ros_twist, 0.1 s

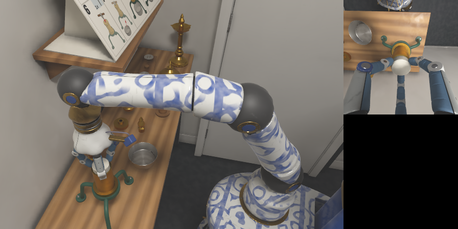R 509 219 212, -2 -2 -100, 27 96 -2, 38, tips 0 -27 146, 24 14 146, -23 14 146. Base. Camera 209 516 773, 26 -68 -69, -92 -40 5

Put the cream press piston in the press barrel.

twist: {linear: {x: 0.000, y: 0.000, z: 0.000}, angular: {x: 0.00, y: 0.00, z: 0.00}}
gripper: {position: 0.037}
thumb: {thumb_x: 0.000, thumb_y: -0.030, thumb_z: 0.010}
index: {index_x: 0.041, index_y: 0.020, index_z: 0.011}
middle: {middle_x: -0.035, middle_y: 0.015, middle_z: 0.010}
cmd_vel: {linear: {x: 0.000, y: 0.000}, angular: {z: 0.00}}
